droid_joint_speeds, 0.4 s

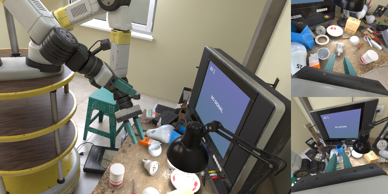R joints -32 46 -1 84 66 42 74, 607 356 1040, 3 82 -58, 100 -3 0, 22. L joints 36 48 -5 124 156 41 -3, 565 444 763, 68 17 -72, 24 -97 0, 32. Camera 1159 79 1371, -74 46 -49, 45 88 14

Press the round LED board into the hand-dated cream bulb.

done
